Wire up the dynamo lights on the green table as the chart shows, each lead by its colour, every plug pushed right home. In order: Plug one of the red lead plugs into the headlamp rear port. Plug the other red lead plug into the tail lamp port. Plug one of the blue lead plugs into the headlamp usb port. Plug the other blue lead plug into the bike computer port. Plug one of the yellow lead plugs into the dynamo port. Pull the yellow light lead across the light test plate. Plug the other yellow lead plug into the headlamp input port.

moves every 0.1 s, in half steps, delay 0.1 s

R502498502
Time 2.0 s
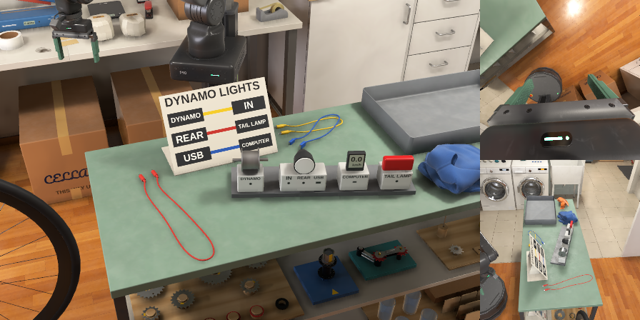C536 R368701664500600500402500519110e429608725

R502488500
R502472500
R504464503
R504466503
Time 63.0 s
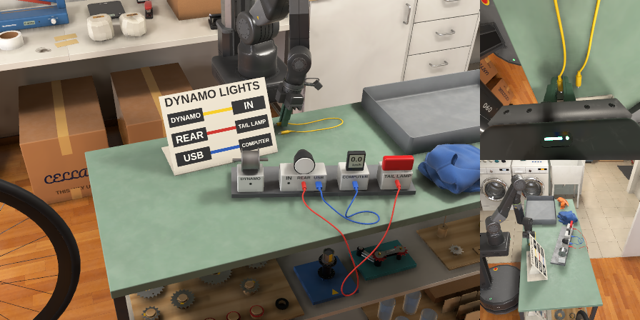C536 R532758659481598494531500405011e547611678

R516414513500516500500
R516410500501522498500
R509424474503528500500
R502446437502536501500
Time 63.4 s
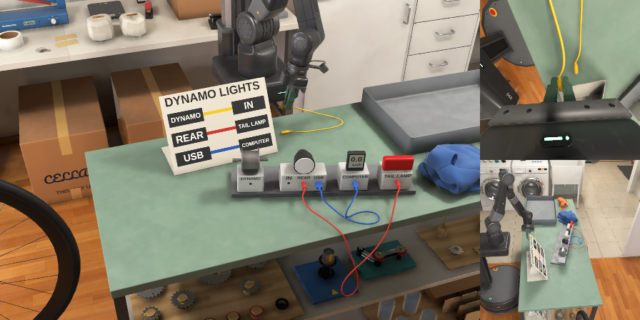C536 R536741660480598495520499402011e538599698

R496464409500542500500
R491472397500544500500
R488474395500544500500
R488476395499544502500
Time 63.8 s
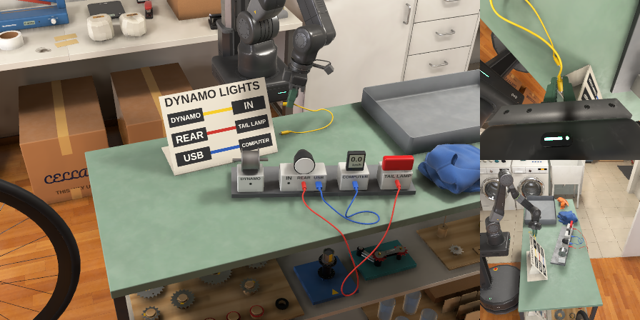C536 R536732642480598503490501401011e534600694

R486480396497546500500
R484482397498544499500
R479486398498544499500
R475490397497544500500
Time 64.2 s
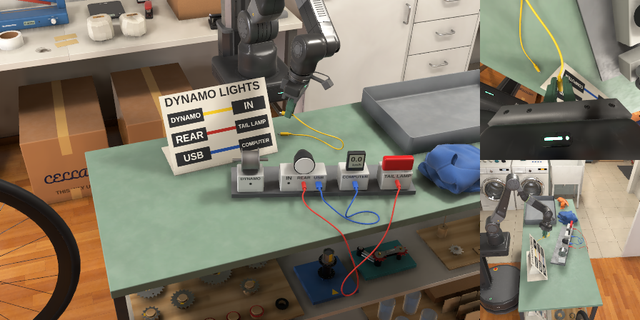C536 R533727619483598509456501410011e533606680

R474492399499544502500
R471494399500544500500
R469498398498544499500
R468500400498544499500
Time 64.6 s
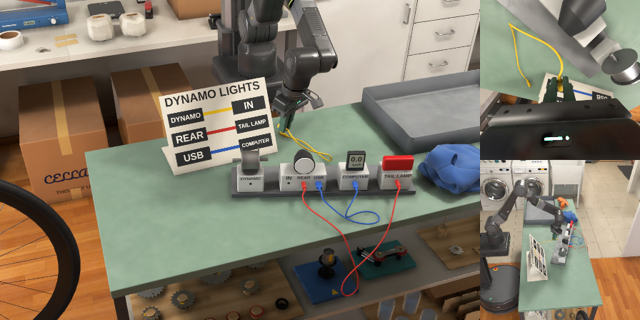C536 R527725596486598514428500430011e531616664

R468498400497544500500
R468498397497546500500
R468500397497546500500
R470506404498544499500
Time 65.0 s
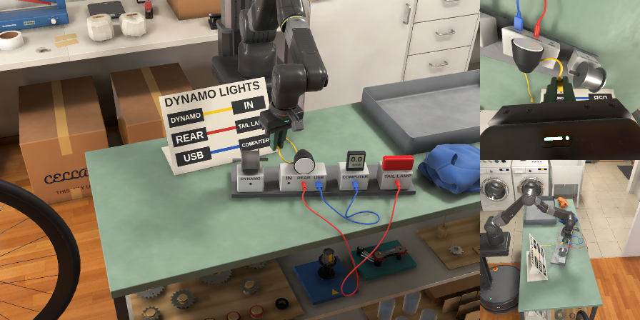C536 R521725572492598517409500459011e526631647

R475512413498542499500
R482524436497538500500
R492538468497530500500
R499530492497518500500
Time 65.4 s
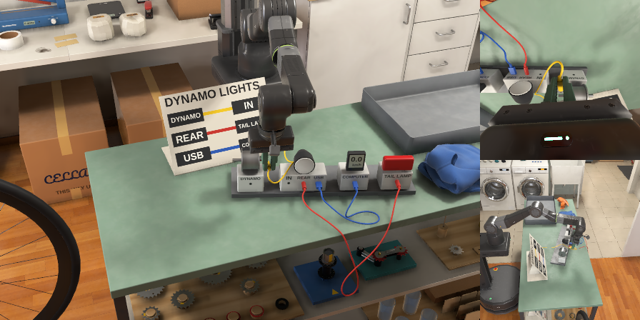C536 R515729553498598519400500490011e522652633

hold
hold
R500498503500500500500
hold
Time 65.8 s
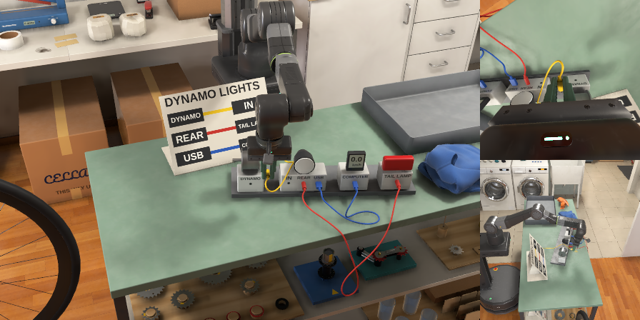C536 R515733552500598518400500499011e522654632

R500514503502500501500
R502538504503500500500
R500558503503500500500
R496564505504500501500
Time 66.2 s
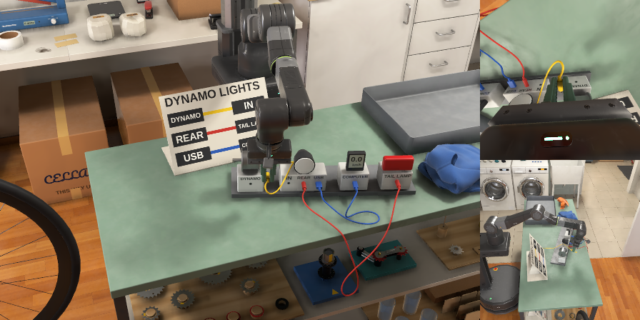C536 R515737552500598519400500499011e522657631

R491554508
R480536509
R469516513500500500500
R459504516
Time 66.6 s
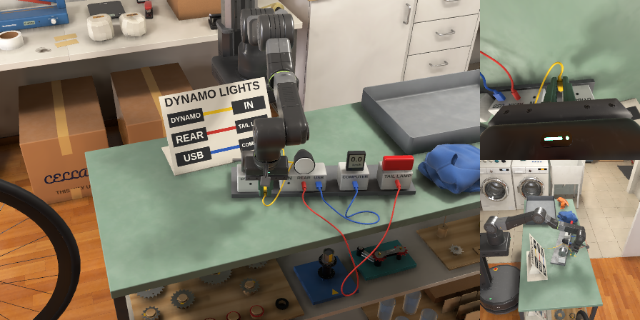C536 R512749553499598521400500499011e521662629

R460500514
R473502511
R486502511
R493500512
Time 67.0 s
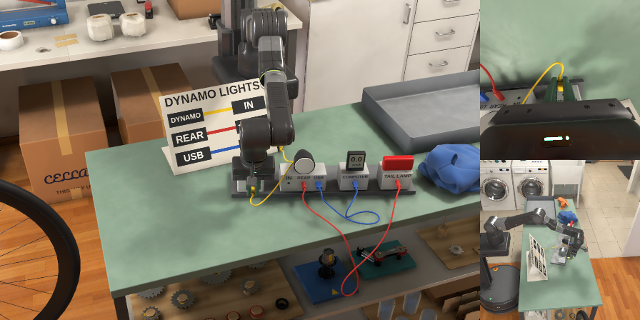C536 R505750555500598521400500499011e517660629

R497498513
R500498516
R501498514
R500498516
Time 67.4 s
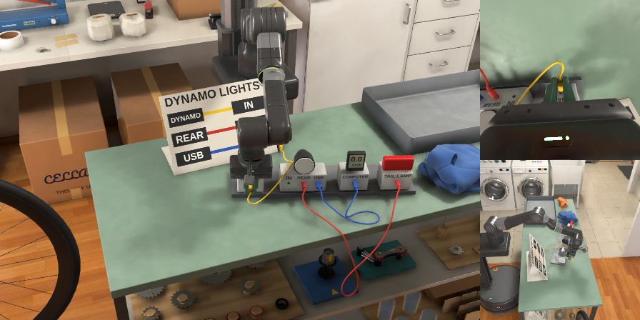C536 R504751558500598521400500499011e516657630

R501498518
R501498521
R501498518
hold
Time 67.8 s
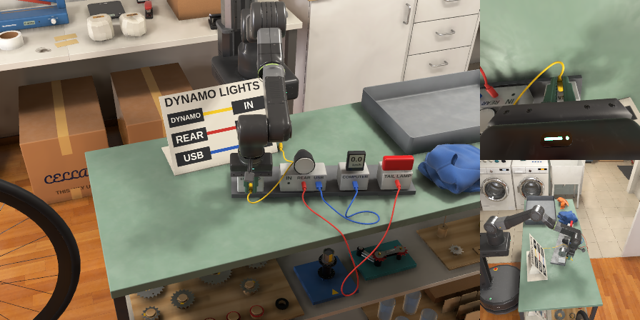C536 R504751559500598519400500499011e516654632

hold
R501498506
R500498503
R500498500
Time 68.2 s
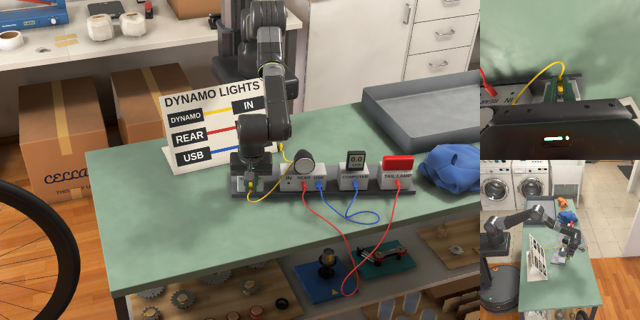C536 R504751560500598520400500499011e516654632

hold
hold
R500498500500500500515
hold
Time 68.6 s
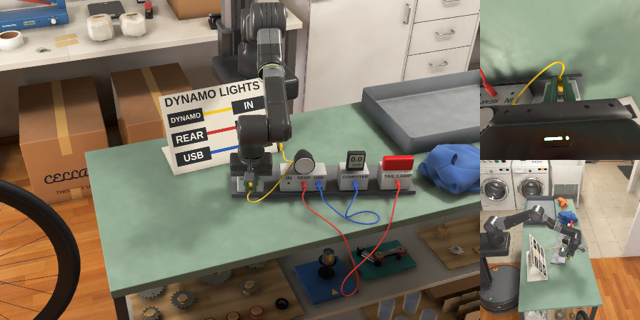C536 R504751560500598521400500499011e516655631

hold
hold
R500492503
R502464501
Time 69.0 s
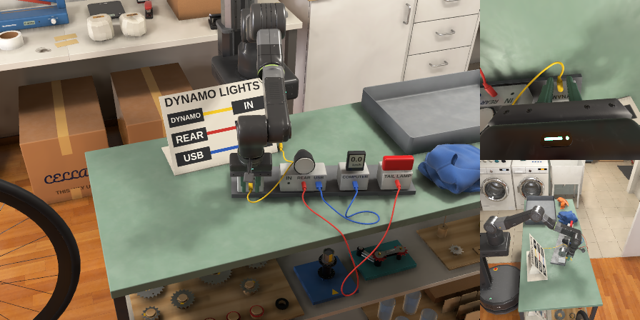C536 R503751560500598521400500499026e516655631

R501432498
R501402496
R501390498
R507394508
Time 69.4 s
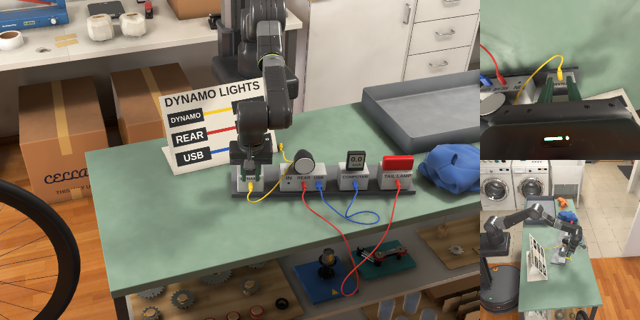C536 R503737559500598521400500499026e516650634

R514416524
R525452551
R536488576
R544514595
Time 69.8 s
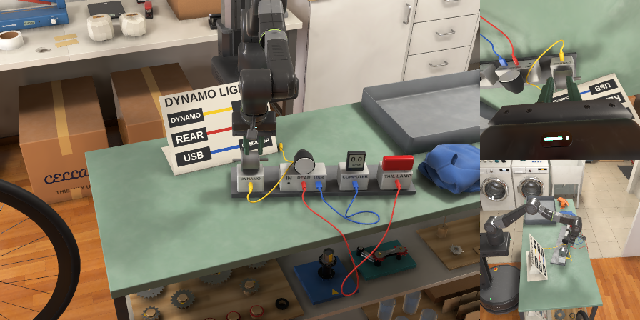C536 R506720564500598521400500499026e517638641

R548530606
R550534610
R550534610
R550534610
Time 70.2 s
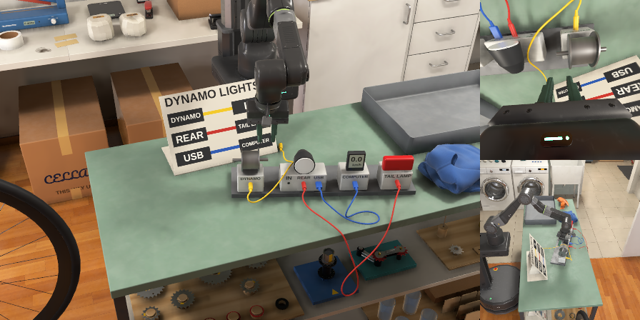C536 R516726587500598521400500499026e522622655

R547536607500498500500
R542540598
R535546580
R521546548
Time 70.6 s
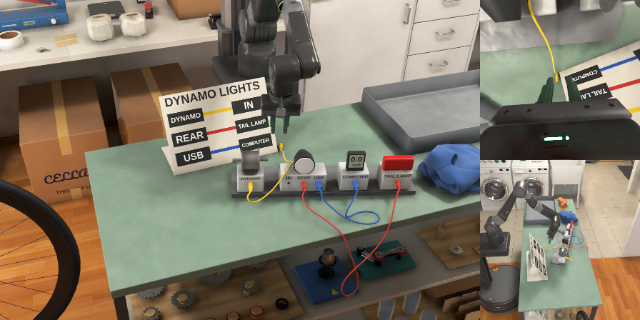C536 R526734610499598521400500498026e527614666

R508542519
R501524506
hold
hold
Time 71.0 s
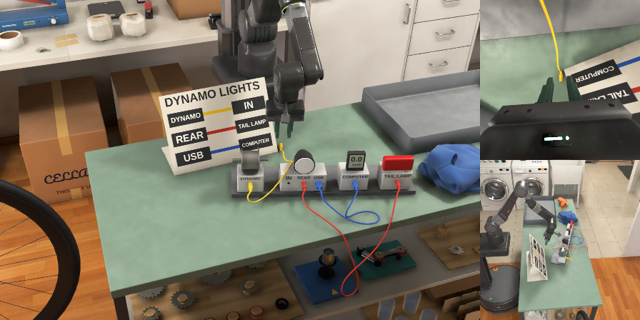C536 R529743616499598521400500498026e530615664

hold
R503526497
R504552495
R505560497
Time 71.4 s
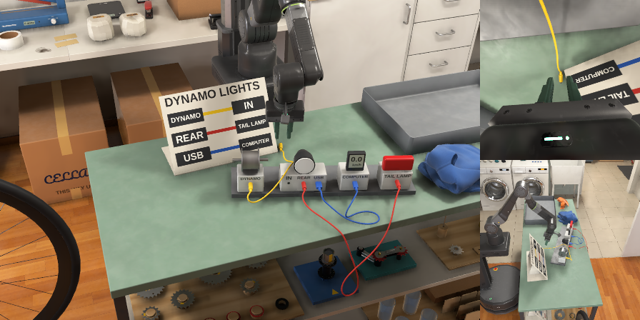C536 R529745616499598521400500498026e530616663

R504556498
R500548500
R499538502498502499500
R499520502
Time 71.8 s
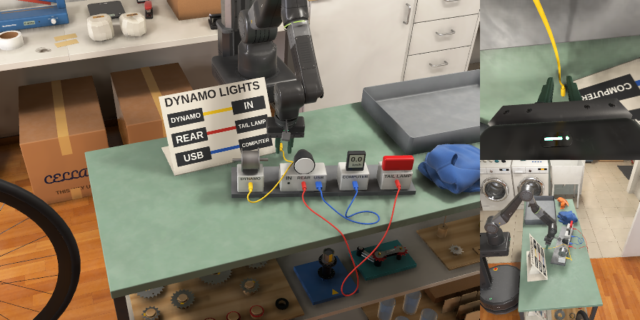C536 R530758615499598521400500498026e533624655

R500506503
hold
R500498500500498500495
R500498500
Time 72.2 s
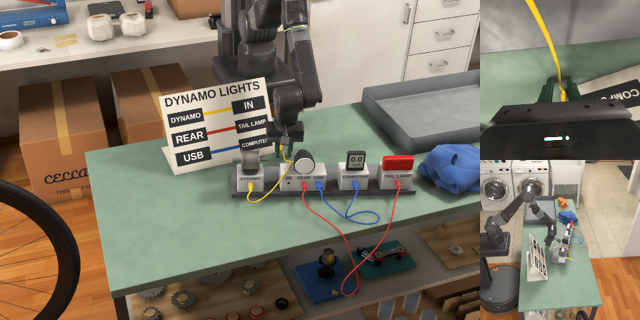C536 R530761615500598521400500499026e533626654

R499498502500500500500
R500498503500500500495
R500498503500500500495
R500500503500500500495
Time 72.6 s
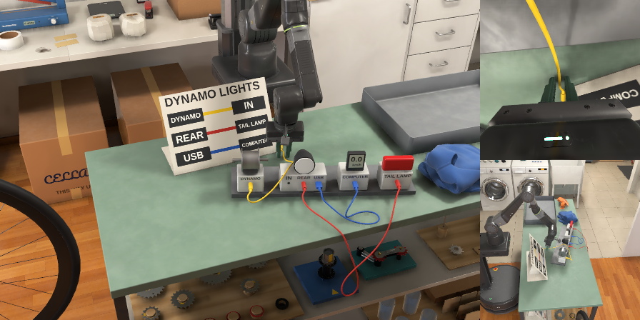C536 R530761615500598521400500498018e533626654

R499500502500500500495
R500498500500500500496
hold
R500498503500500500497
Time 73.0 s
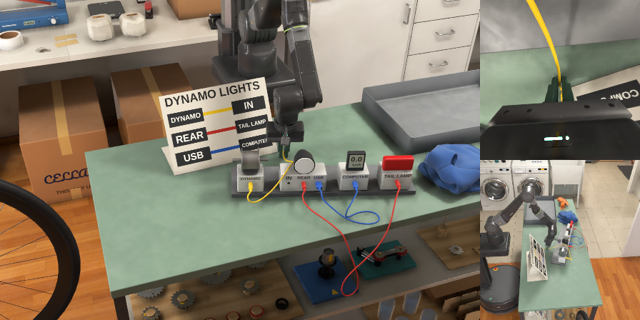C536 R530761615500598521400500498007e533626653

hold
hold
hold
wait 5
R520498491497500500500
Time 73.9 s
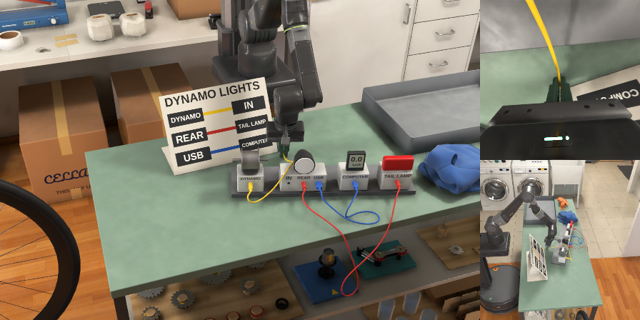C536 R530761615500598521400500498004e533626654

R542498477
R549500475
R543500478500500500522
R526498490
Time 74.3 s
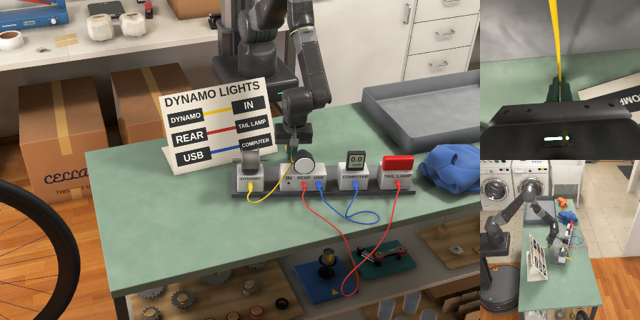C536 R537761611499598520400500498004e537627653

R508498499
hold
hold
hold
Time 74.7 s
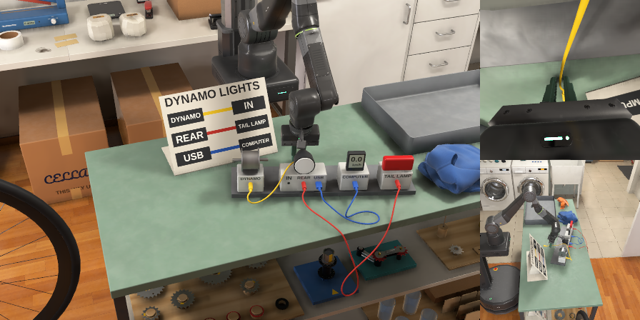C536 R541761610499598520400500498024e539628653

R499496502
R499478504
R498460509
R494452521
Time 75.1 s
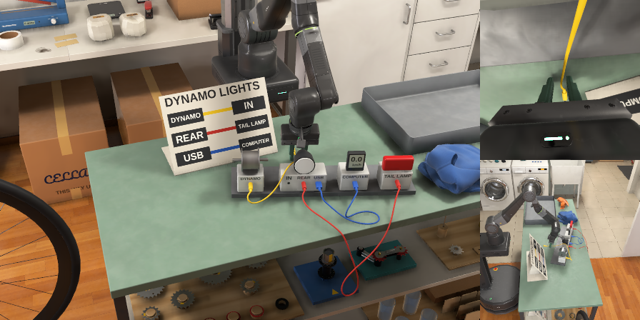C536 R541759610499598520400500498026e538627654

R490452531
R491458534
R493470528
R496484515
